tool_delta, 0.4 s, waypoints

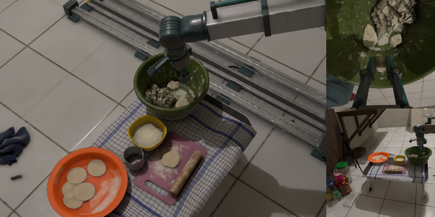R 2 1054 852, 11 99 11, -61 -2 79, 20. Camera 1448, -5 82 56, 100 6 0

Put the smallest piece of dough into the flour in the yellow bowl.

R565475421495495497500
